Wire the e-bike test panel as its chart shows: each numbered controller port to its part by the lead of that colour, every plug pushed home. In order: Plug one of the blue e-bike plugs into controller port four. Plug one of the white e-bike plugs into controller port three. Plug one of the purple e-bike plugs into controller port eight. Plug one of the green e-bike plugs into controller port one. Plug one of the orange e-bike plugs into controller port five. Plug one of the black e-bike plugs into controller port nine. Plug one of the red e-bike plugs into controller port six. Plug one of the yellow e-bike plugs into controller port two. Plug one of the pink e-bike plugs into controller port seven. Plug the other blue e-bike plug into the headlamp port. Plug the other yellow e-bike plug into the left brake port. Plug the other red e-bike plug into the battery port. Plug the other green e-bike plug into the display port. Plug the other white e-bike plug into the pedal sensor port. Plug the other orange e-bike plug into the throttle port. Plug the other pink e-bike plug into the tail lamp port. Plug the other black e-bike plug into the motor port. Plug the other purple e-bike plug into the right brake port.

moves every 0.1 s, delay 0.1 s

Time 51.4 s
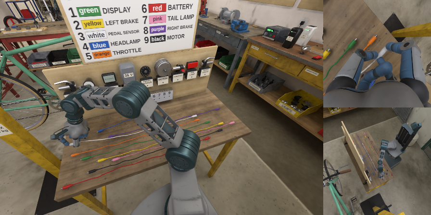C544 R390654347470595489467500594003t500491657i542500658m500513657r523500598e475572334 E473543

Ri492500501
Ri490500500
Ri489500499
Ri488500498
hold
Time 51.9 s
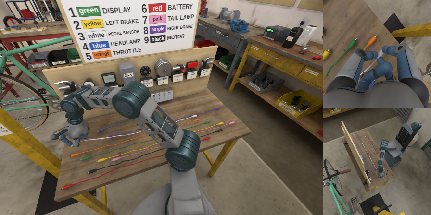C544 R390654347470595489467500594003t500491657i530500659m500513657r523500598e475572334 E473543

hold
hold
hold
R505489502500501501500i497500500
R512479505500502501500i498500500
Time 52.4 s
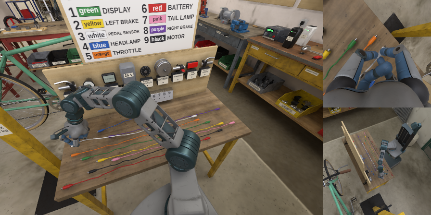C544 R391654347470595489467500594003t500491657i524500658m500513657r523500598e475572334 E473543

R523476510499508502500i498500500
R530481513499514503500i498500500
R534487515499517504500
R534493515499518505500i499500500
R533496516499518505500
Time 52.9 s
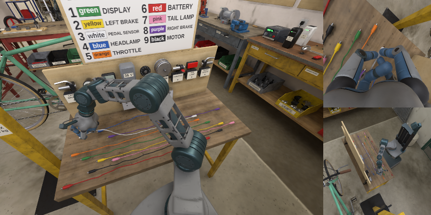C544 R404644354463593495487500599003t500491657i521500658m500512657r523500598e490564333 E473543

R533496515500518504500
R533495515501518504500
R533496515501518504500
R533496515501518504500
R533496515501519504500
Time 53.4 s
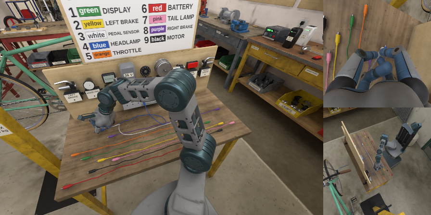C544 R421642362456589509521500598003t500491657i521500658m500512657r523500598e509557328 E473543

R532495515502519504500
R533496514502518504500
R533496514502518504500
R532496515502518504500
R531496515503518503500
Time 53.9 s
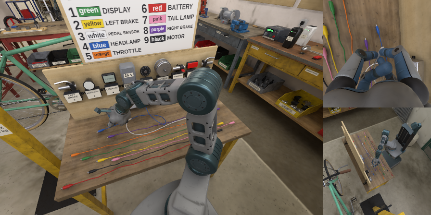C544 R438640370455585527552500585003t500491657i521500658m500512657r523500598e523554321 E473543

R532496515503519503500
R532496515504519503500
R532496514504518503500
R531496514504519502500
R531496515504519502500
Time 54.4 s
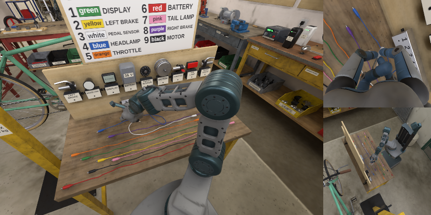C544 R456637379462580547578500563003t500491657i521500658m500513657r523500598e534552315 E473543

R530497516504518502500
R528499520504518502500
R517506530503514501500
R504514540502510500500
R494521540502505500500
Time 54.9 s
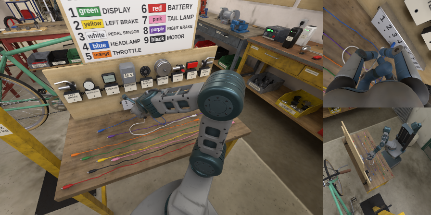C544 R468638391475576561593500538003t500491657i521500658m500513657r523500598e535552315 E473543

R491524533
R492524521e482514518
R495521512
R498512504
hold
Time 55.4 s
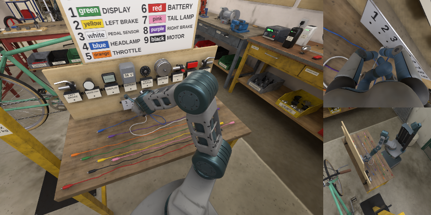C544 R466649404477575562594499535003t500491657i521500658m500513657r523500598e522557325 E473543

R499501500
hold
hold
R499500501501500501500
R499500501503501502500
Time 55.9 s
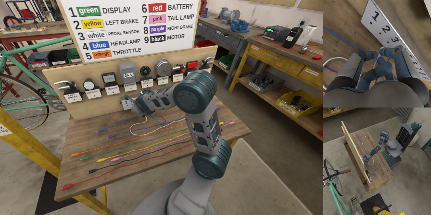C544 R465650404477574563594500535003t500491657i521500658m500513657r523500598e522557325 E473543

R499501501504501502500
R499501502504501501500
R500500502504501501500
R499500502504501502500
R499500502504501502500
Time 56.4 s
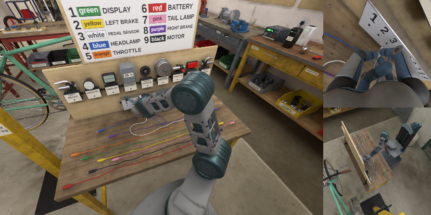C544 R465650405476569568594500533003t500491657i521500658m500513657r523500598e520558325 E473543

R499501502503501501500
R499501501503501501500
R499501501504500501500
R500500501
hold
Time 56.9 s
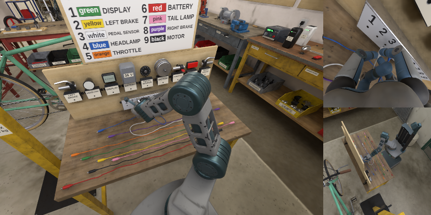C544 R464650406475564572595500533003t500491657i521500658m500513657r523500598e518559325 E473543

hold
hold
R499500502500501500500
R499500504
R498500505
R499500504501500501500
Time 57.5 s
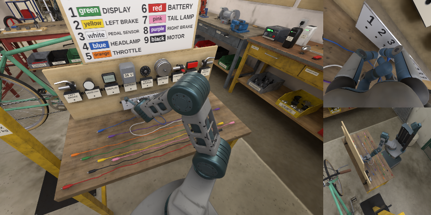C544 R464650407476564573595500532003t500491657i521500658m500513657r523500598e518559326 E473543

R499500502
R500500501500500500500
hold
hold
hold
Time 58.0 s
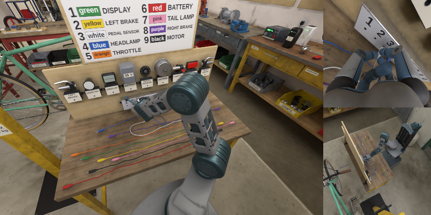C544 R464650408475564573595501532003t500491657i521500658m500512657r523500598e518559326 E473543

R499501503i501500500
R498501505
R498500507
R498500509
R497500510
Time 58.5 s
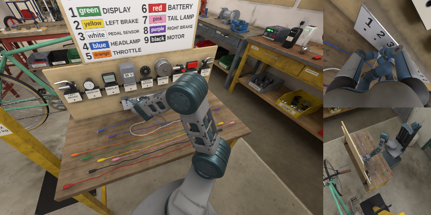C543 R464650410475564573595500532002t500491657i522500658m500512656r523500598e517560327 E473543

R497499510
R497499510
R499500507
hold
R498500506
hold
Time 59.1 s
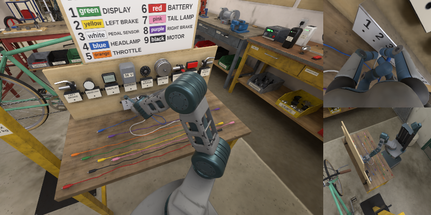C543 R463650411475564572595500532002t500491657i522500658m500513656r523500598e516560329 E473543

R499500504
R501500500
R502500496
R503500493
R504500490
R504500490
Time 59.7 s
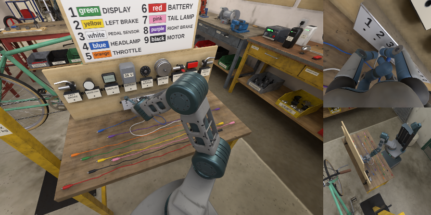C544 R464650409475564573595501532003t500491657i522500658m500512656r523500598e517560327 E473543

R503500492
hold
hold
hold
Rt500493500i507500499m500504501
hold
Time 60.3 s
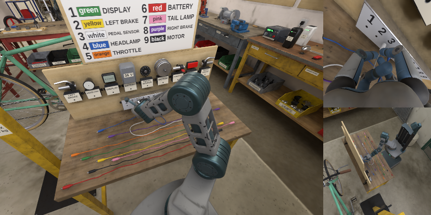C544 R465650406475564573595501532002t500491657i522500658m500512656r523500598e518559325 E473543

Ri507500499
Ri510500500
Ri511500500
Ri511500500
Ri511500500
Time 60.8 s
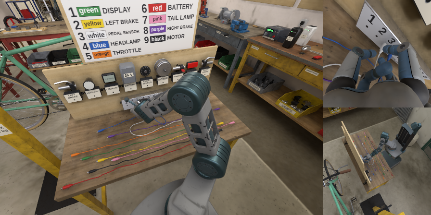C544 R465650406475564573595500532013t500484657i536500657m500516657r523500598e518559325 E473543

hold
hold
hold
R501490494
R502481489499498500500
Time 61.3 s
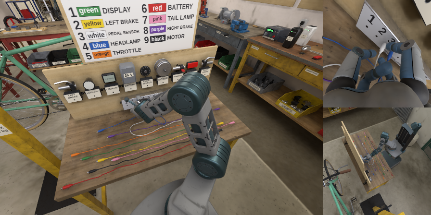C544 R465650406475564573595500532013t500484657i545500657m500516657r523500598e518559325 E473543

R500479485497493499500
R496485484494488497500
R492492485493485496500
R489497487492483496500
R489500489492483496500
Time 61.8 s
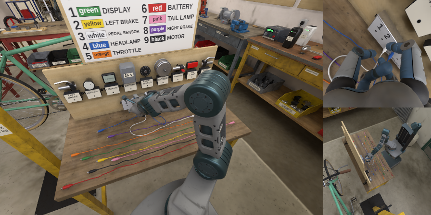C544 R463642398466570562588500548013t500484657i545500657m500516657r523500598e528555320 E473543

R489500490493483495500
R489501490493483495500
R488501490493483495500
R488501490494483495500
R488500489494484494500
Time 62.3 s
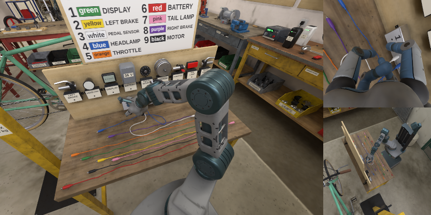C544 R456643392457580541569500573013t500484657i545500657m500516657r523500598e531554322 E473543

R488501489495484493500
R487501489495483493500
R487501489495483493500
R488501490496484493500
R488501490497484493500
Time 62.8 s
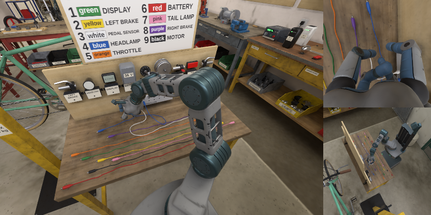C544 R450643385458589521544500590013t500484657i545500657m500516657r523500598e526556327 E473543

R487501489497484493500
R487501489497484492500
R486501489498484492500
R486502489498484492500
R486501488499484492500
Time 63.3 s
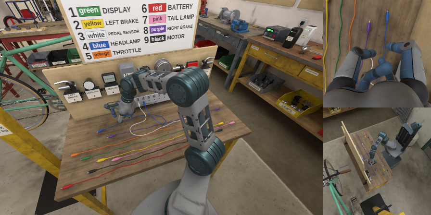C544 R443644379467594505516500599013t500484657i545500657m500516657r523500598e518558332 E473543

R487501488499483492500
R487501488500483492500
R487502488501484491500
R486502488501484491500e478508503
R486502487502484492500e478510502
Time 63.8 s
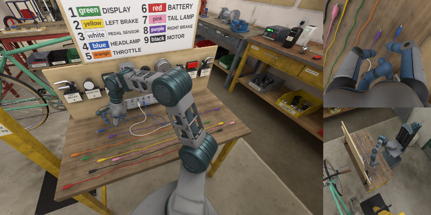C544 R437645373482598497485500599013t500484657i545500657m500516657r523500598e507561336 E473543

R487504488502485493500e480507499
R488513489502487494500
R491523492502491495500
R495527496501495497500
R498523498
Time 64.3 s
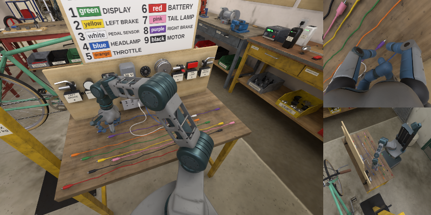C544 R431652367494600497463500593013t500484657i545500657m500516657r523500598e496565336 E473543

R499514500
R500505500
hold
hold
hold
R499501500498500499500
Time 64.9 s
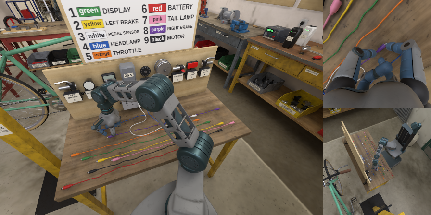C544 R431657367494600497463500593013t500484657i545500657m500516657r523500598e494567337 E473543

R499503501496500497500
R499504501495500495500
R499505501494501495500
R498505501494501495500
R499506501495500495500
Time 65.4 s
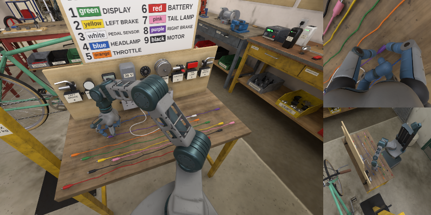C544 R431659367501599490464510593013t500484657i545500657m500516657r523500598e490569340 E473543

R499507500496500496500
R500508500497500497500
R500508500
R500507499
R500505499
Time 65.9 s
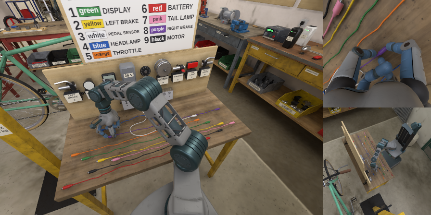C544 R430663367506599484464517592013t500484657i545500657m500516657r523500598e484573344 E473543

Ri501500500
hold
hold
hold
hold
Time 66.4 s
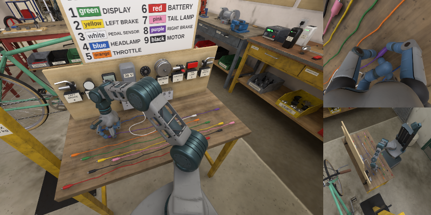C544 R430663367506599484464517592013t500484657i546500657m500516657r523500598e484573344 E473543

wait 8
Rt500502500m500498499
hold
Rm500498500
Rt500502500
Rt500502500m500498500
Rm500498499
Rt500502500m500497499
Rt500503499
Rm500498499
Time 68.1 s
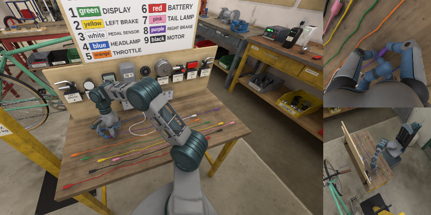C544 R430663367506599484464517592005t500488657i546500657m500512656r523500598e484573344 E473543

Rt500503499m500498499
hold
hold
R500499500
R500497501
R500494501499501503500m500497499
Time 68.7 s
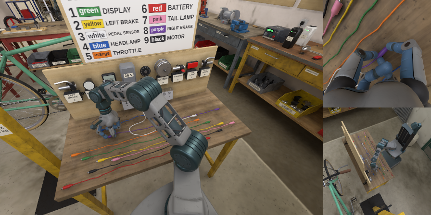C544 R430663367506599484464517592003t500490657i546500657m500512656r523500598e484573344 E473543

R500491502498501506500
R502488503497502508500
R501487503496502508500
R501488503496502509500
R501488503496501509500
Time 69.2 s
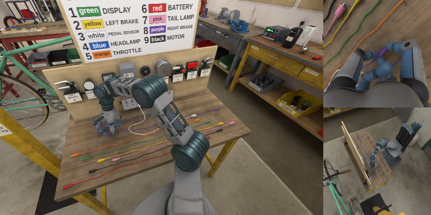C544 R430658368496598481465517592003t500490657i546500657m500512657r523500598e489571345 E473543

R501489502496501508500
R500492502497501506500
R500496501498501504500
hold
hold
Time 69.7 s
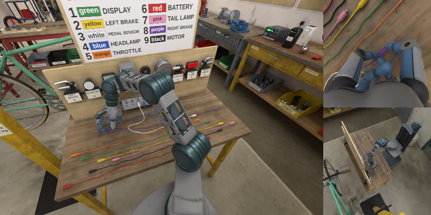C544 R430654369483596476464517592003t500490657i546500657m500512657r523500598e495569347 E473543

hold
Ri493500502
hold
Ri493500502
Ri493500502
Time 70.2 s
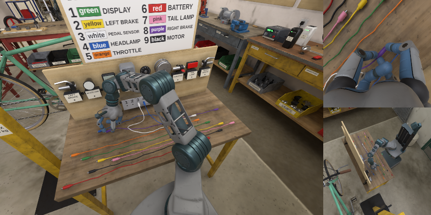C544 R430654369483595476464517592003t500490657i542500659m500512657r523500598e495569347 E473543

Ri491500501
Ri489500499
Ri486500498
hold
hold
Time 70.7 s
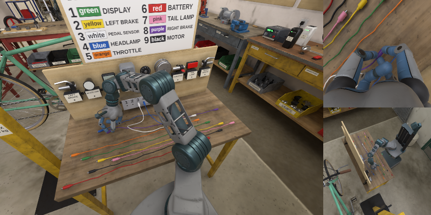C544 R430654369483595476464517592003t500490657i528500659m500512657r523500598e495569347 E473543

hold
hold
R504489503500501500500i497500499
R509478506500503500500i496500498
R519474508500508502500i495500498
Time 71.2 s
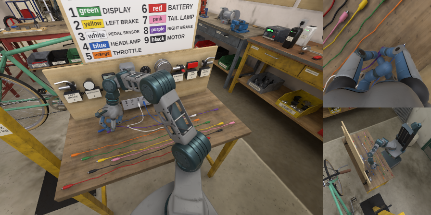C544 R431651370483596476466517592003t500490657i524500658m500512657r523500598e496568347 E473543

R529478507500513504500i495500498
R535484507501516505500
R536489506501517506500
R535492505501518506500e542489481
R535493506501518505500
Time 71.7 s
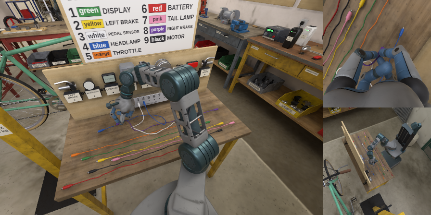C544 R447642373470594483489514598003t500490657i520500657m500512657r523500598e513560341 E473543

R535494507501518505500
R533496508502518505500
R533497510503518505500
R533497510503518505500
R533498511503518505500
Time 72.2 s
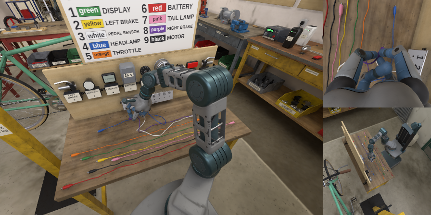C544 R464639378458591499521511597003t500490657i520500657m500512657r523500598e531555329 E473543

R533499511503517504500
R532499511504517504500
R531499511504518504500
R532499511504518503500
R532499511505518503500
